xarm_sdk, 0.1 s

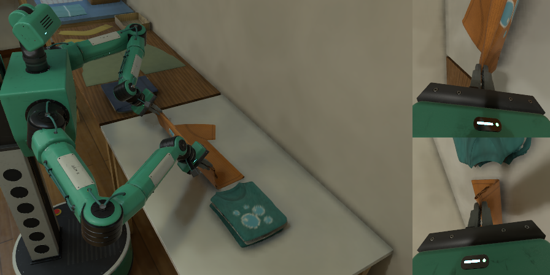R 605 -302 128, 67 20 -71, -68 -20 -70, 5. L 487 100 129, 67 20 -71, -68 -21 -70, 4. Base. Camera 284 -1257 1045, 24 75 -61, 96 -28 4
right.set_servo_cartesian([605.0, -302.4, 127.5, -135.4, 0.0, -73.9])
right.set_gripper_position(36)
left.set_servo_cartesian([486.6, 99.9, 129.1, -135.3, -0.2, -73.2])
left.set_gripper_position(28)
base.move(0.0, 0.0, 0.0)

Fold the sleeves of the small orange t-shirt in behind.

right.set_servo_cartesian([583.6, -308.6, 108.4, -135.4, 0.0, -73.8])
right.set_gripper_position(46)
left.set_servo_cartesian([464.3, 94.1, 109.5, -135.4, 0.0, -73.1])
left.set_gripper_position(3)
